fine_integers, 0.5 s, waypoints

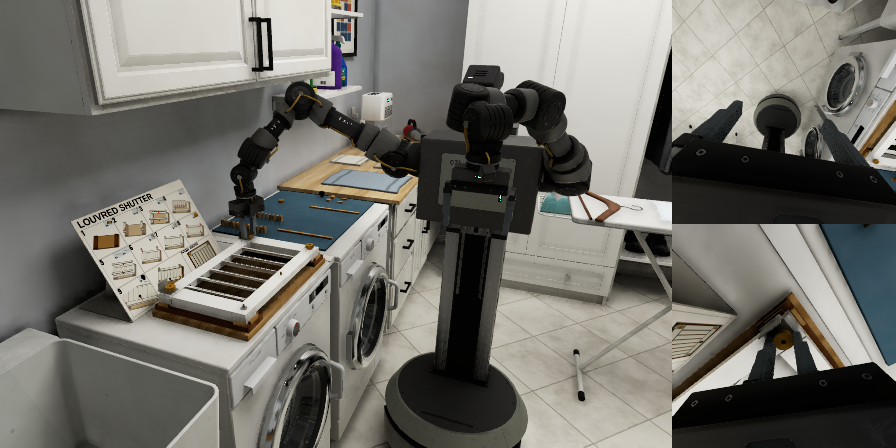R 330 -701 84, 0 0 -100, -91 41 0, 25. L 606 60 336, 0 0 -100, 0 -100 0, 110. Base. Camera 1558 152 692, -85 -37 -37, -40 92 0
33024,-70088,8395,17089,-26337,-13,2483,60600,5981,33566,-31412,-3,15,11000,0,0,0

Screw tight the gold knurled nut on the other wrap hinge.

33003,-70059,8340,21000,-23337,-17,3983,60571,5977,33598,-31412,-2,4,11000,3,2,0
